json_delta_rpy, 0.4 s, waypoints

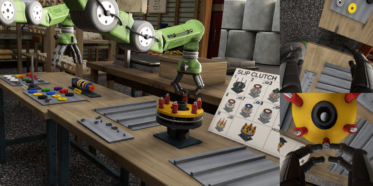R 645 -318 978, 0 0 -100, -15 99 0, 14, tips 18 -15 131, 18 15 130, -18 12 130, -18 -12 130. L 645 348 1035, 0 0 -100, 100 -3 0, 126, tips 19 74 147, 18 -74 147, -18 -74 146, -18 74 147. Base. Camera -482 -799 1250, 83 52 -22, 54 -84 6

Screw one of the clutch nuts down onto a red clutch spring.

{"right": {"position": {"x": -4.7, "y": -14.9, "z": -2.0}, "rotation": {"roll": 0.0, "pitch": 0.1, "yaw": -50.7}, "grip": 0.08, "thumb": {"thumb_x": 0.1, "thumb_y": 2.1, "thumb_z": -0.7}, "index": {"index_x": 0.0, "index_y": -1.0, "index_z": 0.0}, "middle": {"middle_x": 0.0, "middle_y": 0.4, "middle_z": 0.2}, "ring": {"ring_x": 0.0, "ring_y": -0.8, "ring_z": 0.0}}, "left": {"position": {"x": 0.2, "y": 0.3, "z": -0.3}, "thumb": {"thumb_x": -0.2, "thumb_y": -0.7, "thumb_z": 0.8}, "index": {"index_x": 0.0, "index_y": 0.7, "index_z": 0.1}, "middle": {"middle_x": 0.0, "middle_y": -1.0, "middle_z": 0.0}, "ring": {"ring_x": 0.0, "ring_y": 1.5, "ring_z": -0.7}}, "base": {"forward": 0.6, "left": 0.3, "turn_left": 0.0}}
